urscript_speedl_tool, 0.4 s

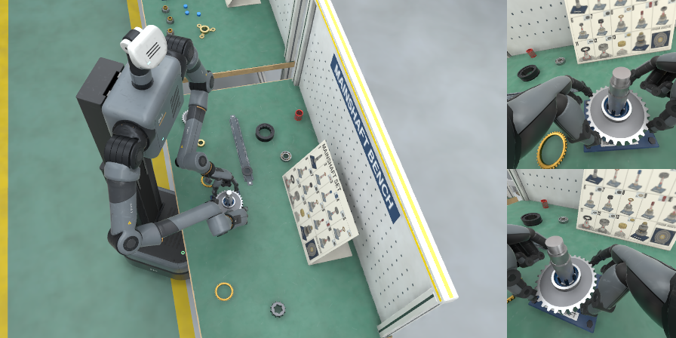R 25 1845 812, -23 86 46, 96 14 23, 50, tips 8 2 123, 28 93 125, 6 45 63, -14 42 57. L -9 1843 903, 9 90 -42, -87 -14 -48, 48, tips 6 -4 123, 28 -92 125, 6 -45 64, -13 -42 57. Base. Camera 1922, 5 87 48, 100 -6 0

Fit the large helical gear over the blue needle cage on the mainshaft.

speedl(in_tool([-0.015, 0.004, 0.024, 0.00, 0.00, 0.00]), a=5) # right
rq_move(162) # right
set_thumb([0.000, 0.000, 0.000]) # right
set_index([0.000, 0.000, 0.000]) # right
set_middle([0.000, 0.000, 0.000]) # right
set_ring([0.000, 0.000, 0.000]) # right
speedl(in_tool([-0.011, -0.004, 0.025, 0.00, 0.00, 0.00]), a=5) # left
rq_move(167) # left
set_thumb([0.000, 0.000, 0.000]) # left
set_index([0.000, 0.000, 0.000]) # left
set_middle([0.000, 0.000, 0.000]) # left
set_ring([0.000, 0.000, 0.000]) # left
set_base([0.000, 0.000, 0.000])
